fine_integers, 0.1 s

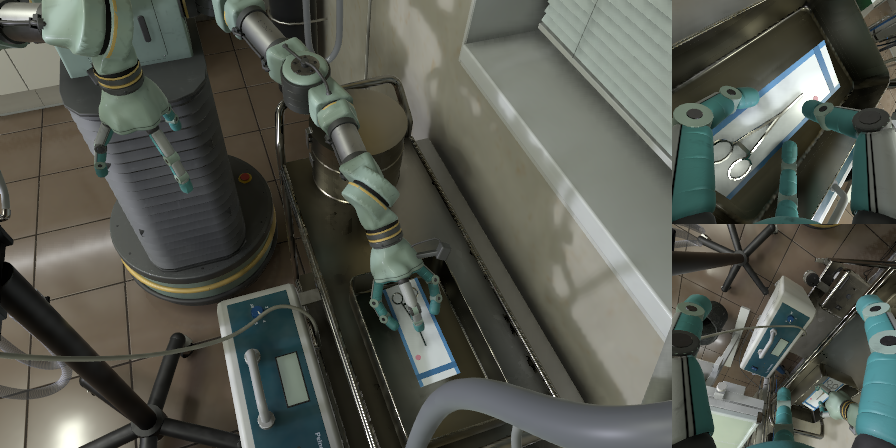R 539 45 1018, 0 0 -100, 0 100 0, 142, tips 0 -82 147, 71 41 147, -71 41 147. L 826 405 789, 67 16 -73, 74 -15 65, 56, tips 0 29 144, 38 -13 146, -37 -13 146. Camera 1171 157 1612, -57 17 -80, 29 96 0
53923,4464,101765,7,-31394,22,14210,0,-8181,14669,7069,4080,14675,-7069,4079,14675,82636,40503,78926,19370,17682,9112,5574,0,2862,14388,3762,-1344,14604,-3664,-1349,14636

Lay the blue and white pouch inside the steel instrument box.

53932,4458,101761,1,-31403,8,14210,0,-8180,14669,7067,4079,14675,-7068,4079,14675,82603,40527,78796,19375,17678,9127,4115,0,2826,14347,1838,-1010,14141,-1698,-1030,14174
